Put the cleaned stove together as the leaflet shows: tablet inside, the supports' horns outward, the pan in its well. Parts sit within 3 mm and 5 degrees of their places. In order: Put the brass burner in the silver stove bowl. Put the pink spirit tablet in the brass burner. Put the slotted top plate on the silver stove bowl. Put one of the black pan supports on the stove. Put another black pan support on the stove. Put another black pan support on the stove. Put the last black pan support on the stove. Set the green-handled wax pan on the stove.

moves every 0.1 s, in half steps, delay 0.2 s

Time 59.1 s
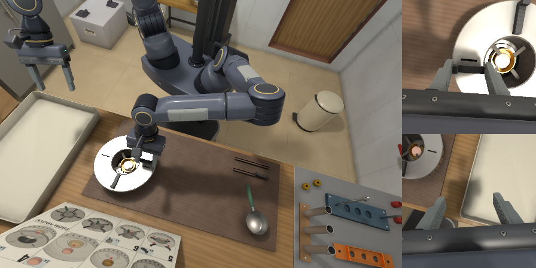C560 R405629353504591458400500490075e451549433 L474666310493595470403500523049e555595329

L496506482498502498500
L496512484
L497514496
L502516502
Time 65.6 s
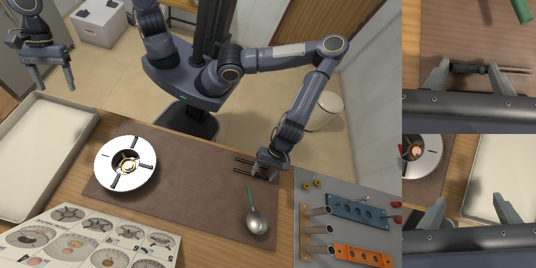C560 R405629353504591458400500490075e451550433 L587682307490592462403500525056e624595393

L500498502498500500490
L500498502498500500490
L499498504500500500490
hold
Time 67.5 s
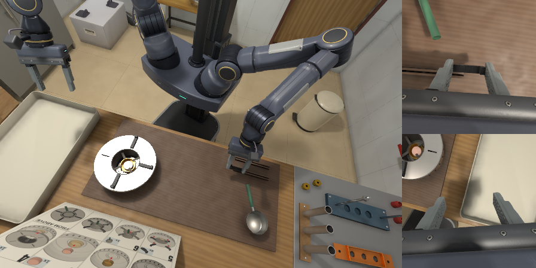C560 R405629353504591458400500490075e451550433 L551669310490592462403500524049e611582376

L387478513e443494423
L387478513e437500422
L391480513e433508422
L387482513e425514419
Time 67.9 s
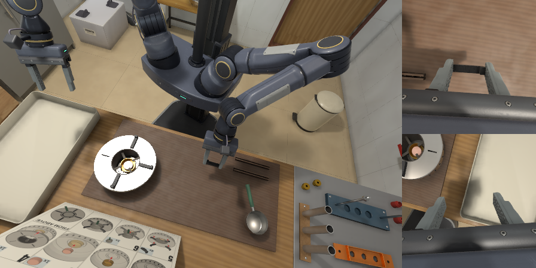C560 R405629353504591458400500490075e451549433 L528666312491592462403500524049e600580361

L389486513e419518422
L389488513498500500500e411522425
L387492513e404524430
L385496514e397526437
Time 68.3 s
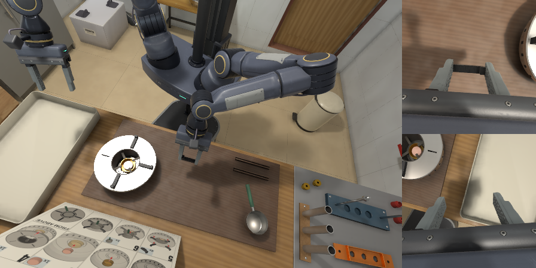C560 R405629353504591458400500490075e451549433 L505663314491592462403500524049e584583345

L386498511e392530446
L387498513
L389500513
L387500513
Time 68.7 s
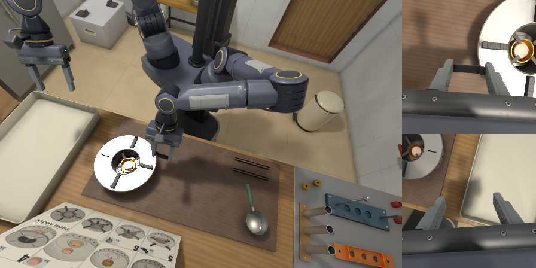C560 R404629353504591458400500490075e451549433 L482663315491592462403500524049e563588333

L389500513e391530484
L389498513e392532492
L389498513e391532501
L395498512500498502500
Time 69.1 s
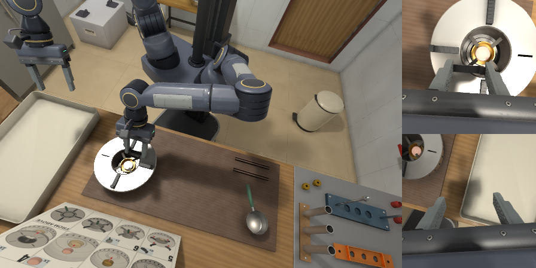C560 R404629353504591458400500490075e451549433 L458663317491592462403500524049e540594330

L405500511
L426506508
L456512504
L482510502
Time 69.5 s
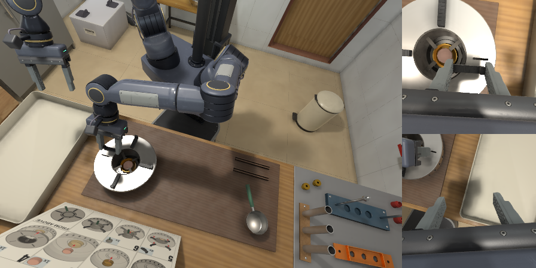C560 R404629353504591458400500490075e451549433 L439664319491592462403500523049e521599332

hold
hold
hold
hold
hold
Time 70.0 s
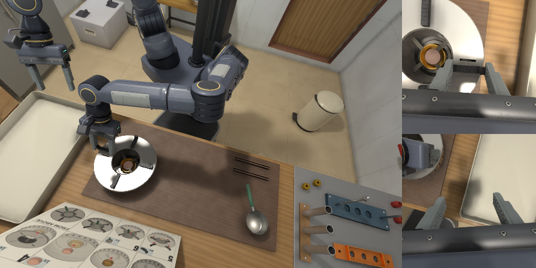C560 R404629353505591458400500490075e451549433 L436665319491592462403500523049e519600332

L504498499
hold
hold
L502500502
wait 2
L499502490500502498500
L497506480
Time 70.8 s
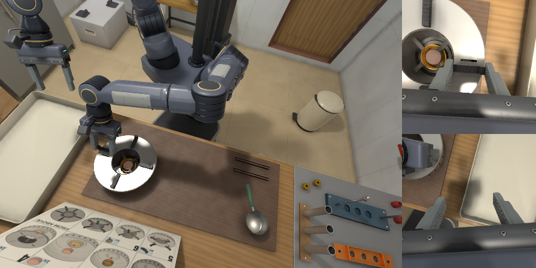C560 R404629353505591458400500490075e451549433 L437665319491592462403500523049e519600332

L498510482
L499514494
L500516500
L502516502
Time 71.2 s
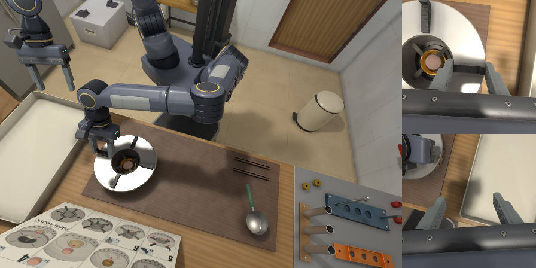C560 R404629353505591458400500490075e451549433 L436667316491592462403501524049e518602332

L502510502
hold
hold
L502502502500500500513
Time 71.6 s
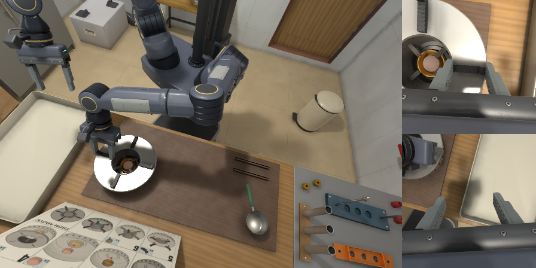C560 R404629353505591458400500490075e451549433 L436670316491592462403500524049e518602332

hold
hold
hold
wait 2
L500498502
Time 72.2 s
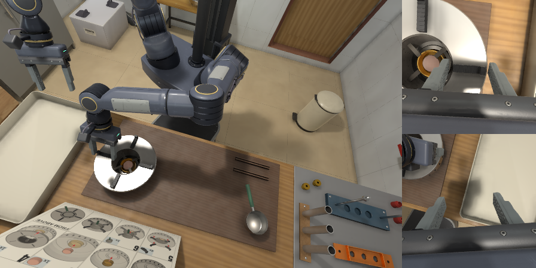C560 R404629353505591458400500490075e451549433 L436670316491592462403500524062e518603331

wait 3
L502474502
L508452499
L529448494500498500500
L557468486500494500480e551482489
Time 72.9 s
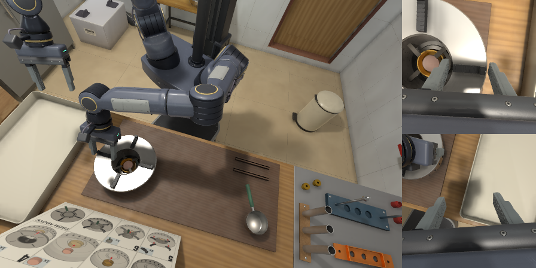C560 R404629353505591458400500490075e451549433 L436665316491592462403500524062e519600332

L586484476500492500500
L603492470500490500500
L611496469502490500500
L615498468502490500500e600484495
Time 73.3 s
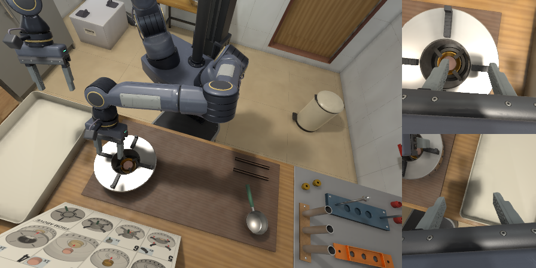C560 R404629353505591458400500490075e451549433 L449661313492592461402500520062e533596330

L611500471500490500500
L615502468500488498500
L609502471500488500500
L611506471502490500500e591486520
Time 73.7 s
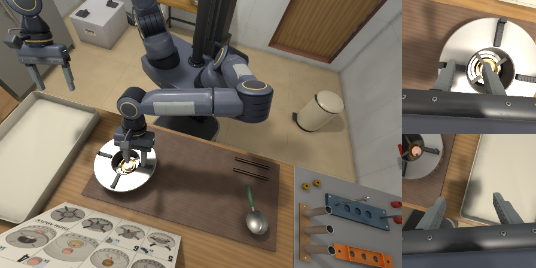C560 R404629353505591458400500490075e451549433 L472661306495592461401500513042e554591331

L613506469502490500500e592490524
L611506469500490498500e585488531
L613506469500490498500e580486538
L611506471500490500500e576488540
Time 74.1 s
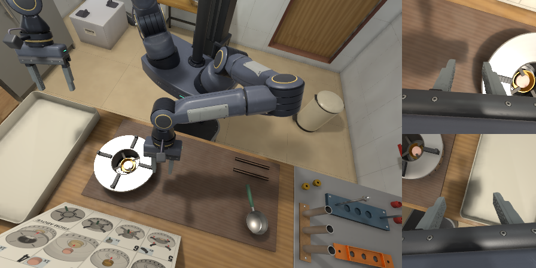C560 R405629353505591458400500490075e451549433 L495662300498592462400500505042e573588336

L613506469500488500500e572488543
L609506471500488500500e562490542
L611506471500490500500e561492546
L611506471500490500500e555494545
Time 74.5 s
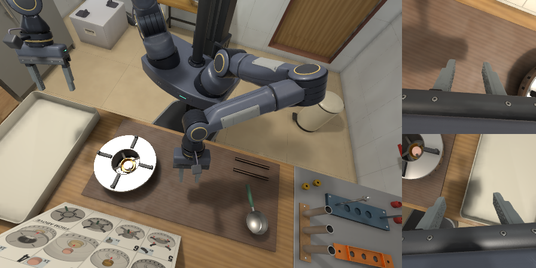C560 R405629353504591458400500490075e451549433 L517664294501592461400500498042e588585345

L611506471500490500500e548498542
L609506469500490500500e544500539
L611506471500490498500e539502535
L609506471500488498500e535506532
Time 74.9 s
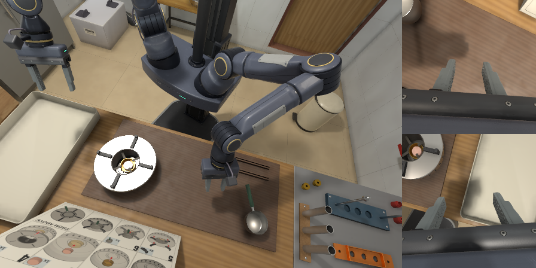C560 R405629353505591458400500490075e451550433 L540666287503592462400500491042e598584355

L605506472500488500500e532510528
L597506475500490500500e529514522
L570510482500494500500e522514513
L545514490500496500500
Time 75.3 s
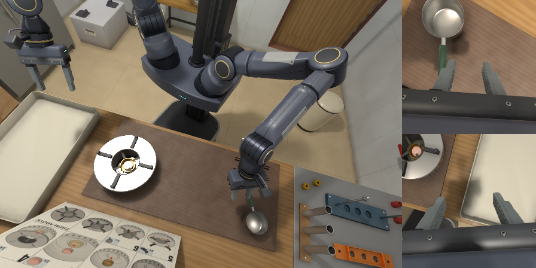C560 R405629353504591458400500490075e451550433 L562667281506593463401500483042e605586361

L520510495
hold
hold
hold
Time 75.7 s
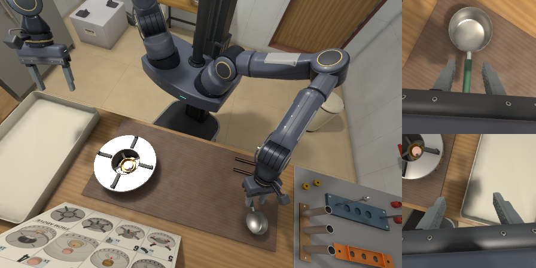C560 R405629353504591458400500490075e451550433 L571670279507593463402500481042e607588362

hold
hold
L497498504
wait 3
L500514502
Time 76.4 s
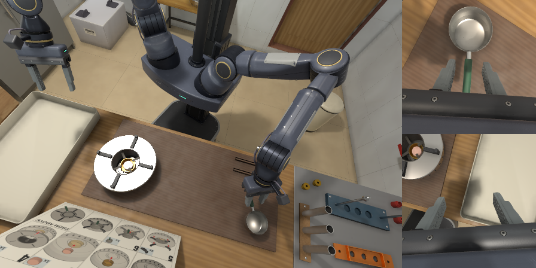C560 R405629353504591458400500490075e451550433 L570670279507593463402500481042e607588362

L501530504
L499538504
L498534502
L498520502
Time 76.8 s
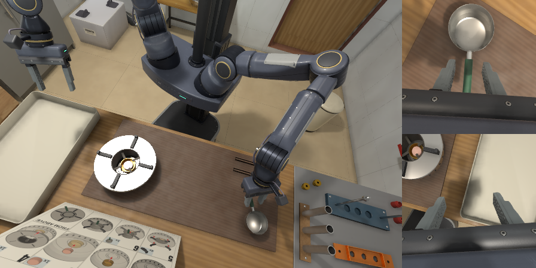C560 R405629353504591458400500490075e451550433 L571674280507593463402500481042e608590360

hold
L501498504
L500498502500498500460
L500498502500498500460
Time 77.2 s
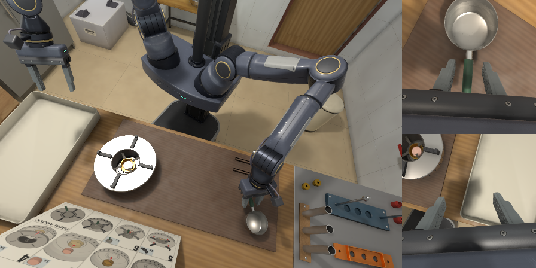C560 R405629353504591458400500490075e451550433 L570678280507593463402500481042e608591359

L500498502500500500460
hold
L500496502500500500469
hold
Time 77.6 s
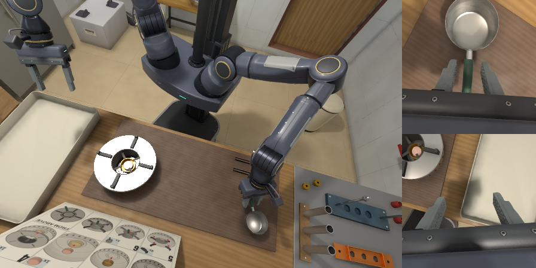C560 R405629353504591458400500490075e451550433 L570678280508593463402500480023e608591359

hold
hold
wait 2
L487484508498504500500
L470470514498510500500
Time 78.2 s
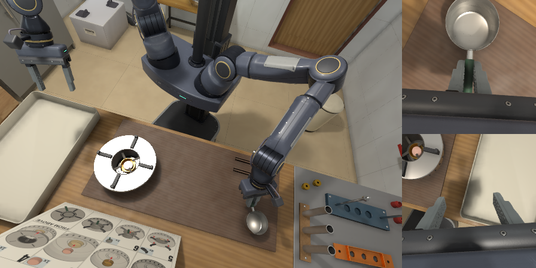C560 R405629353504591458400500490075e451550433 L570678280508593464402500480013e608591359

L443458526500520500500
L418454535500528500500e486478504
L403448541500534498500e484478500
L401448542500536500500
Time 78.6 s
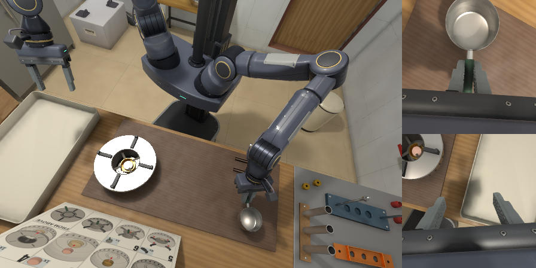C560 R405629353504591458400500490075e451550433 L560671284503593462400500493013e606587361

L399448542500536500500
L399450544500536500500
L399452544500536500500e476488485
L399454544500534502500e477496479
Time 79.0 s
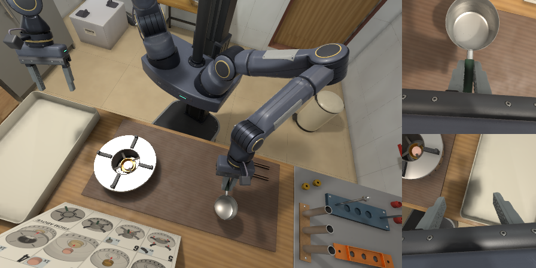C560 R405629353504591458400500490075e451549433 L539661292494593463402501518013e601582360

L395460544500536502500e470500472
L393468547500536500500e463502465
L391476547500536500500e458508457
L391484547500534502500e453512452
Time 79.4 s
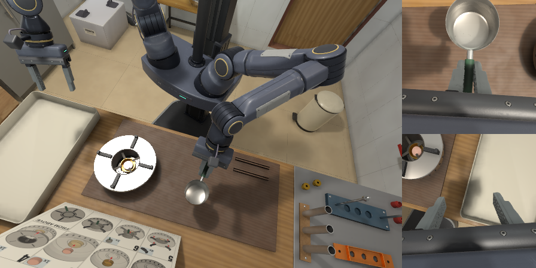C560 R405629353504591458400500490075e451550433 L518653300485593466409501542013e595581355

L392492549500536502500e447516449
L390496549500536500500e438520446
L390500549500536500500e432524447
L394508549500536500500e426528447
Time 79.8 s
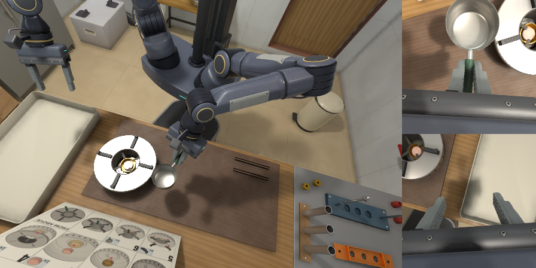C560 R405629353504591458400500490075e451549433 L495651310476593471423500564013e584584344

L398520548498536502500e427534449
L403534545498534502500
L430540534500526502500
L458536520500516502500
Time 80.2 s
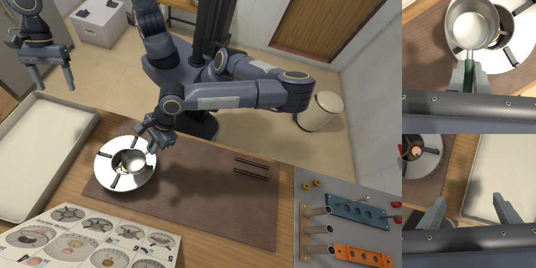C560 R404629353504591458400500490075e451549433 L474655319470593478441501581013e569590334

L483522510
L495508505500502500500
hold
hold
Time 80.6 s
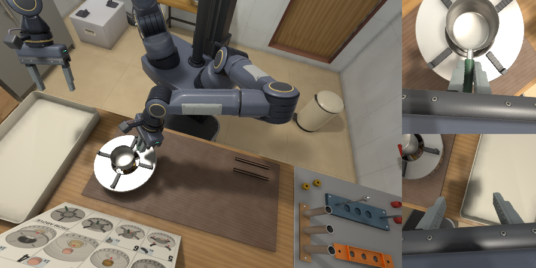C560 R405629353504591458400500490075e451549433 L468661321468593480447500585013e564594331

hold
hold
L502498500
L504498499
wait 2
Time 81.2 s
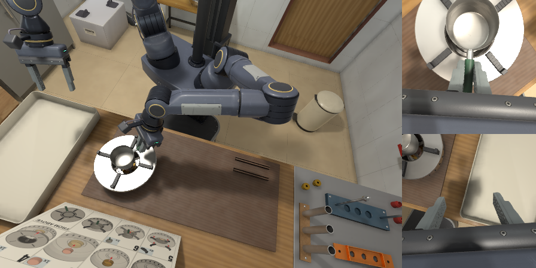C560 R404629353504591458400500490075e451549433 L468661321468593480447500585013e564594331

hold
L500510502498500500500
L501522504
L501530504
L503528504500502500500
